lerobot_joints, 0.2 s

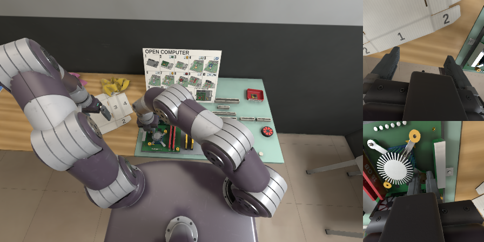R joints -51 52 27 63 0 38 -130, 362 184 44, -1 0 -100, -2 100 0, 15. L joints 37 24 27 96 0 32 -38, 369 425 152, 1 0 -100, 0 -100 0, 94. Torso joints 803. Base. Camera 7 5 805, 48 2 -88, 5 -100 0
{"right_j1.pos": -51.0, "right_j2.pos": 52.1, "right_j3.pos": 27.5, "right_j4.pos": 63.1, "right_j5.pos": 0.2, "right_j6.pos": 37.6, "right_j7.pos": -130.4, "right_grip.pos": 15, "left_j1.pos": 37.4, "left_j2.pos": 24.3, "left_j3.pos": 27.3, "left_j4.pos": 95.9, "left_j5.pos": 0.1, "left_j6.pos": 31.9, "left_j7.pos": -37.5, "left_grip.pos": 100, "t1.pos": 803.2, "forward.pos": 0.0, "left.pos": 0.0, "turn_left.pos": 0.0}

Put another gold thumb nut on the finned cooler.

{"right_j1.pos": -51.2, "right_j2.pos": 52.1, "right_j3.pos": 27.6, "right_j4.pos": 63.2, "right_j5.pos": -0.2, "right_j6.pos": 37.2, "right_j7.pos": -102.9, "right_grip.pos": 0, "left_j1.pos": 37.5, "left_j2.pos": 24.4, "left_j3.pos": 27.3, "left_j4.pos": 95.9, "left_j5.pos": 0.2, "left_j6.pos": 32.0, "left_j7.pos": -37.6, "left_grip.pos": 100, "t1.pos": 803.0, "forward.pos": 0.2, "left.pos": 0.0, "turn_left.pos": 0.0}
